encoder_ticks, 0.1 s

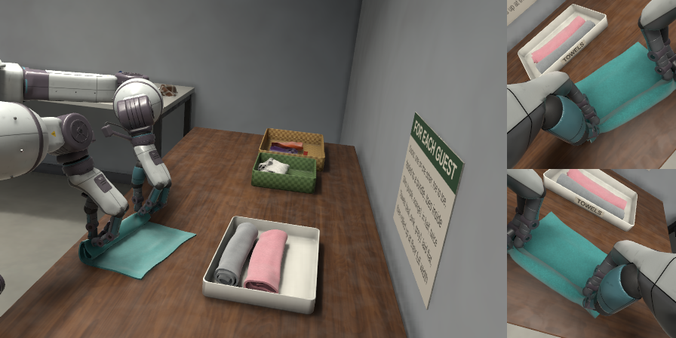R joints 136 51 -103 124 72 -76 84, 648 -131 859, -26 9 -96, 96 -11 -27, 0, tips 21 45 154, 30 62 155, 6 61 155. L joints 120 42 -84 114 72 -79 57, 686 46 858, -28 1 -96, -92 29 27, 0, tips 22 -49 153, 30 -67 155, 6 -64 153. Torso joints 298. Base. Camera 1093 -1069 1402, -10 94 -33, 99 14 9
3599,2631,874,3456,2870,1186,3000,0,21,45,154,30,62,155,6,61,155,3417,2525,1089,3343,2868,1154,2700,0,22,-49,153,30,-67,155,6,-64,153,298,0,0,2048

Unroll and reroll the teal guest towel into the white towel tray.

3599,2633,874,3456,2870,1188,3000,1,23,63,148,29,52,150,6,57,152,3418,2524,1089,3343,2870,1152,2701,0,23,-64,149,30,-56,151,6,-62,152,298,0,0,2048
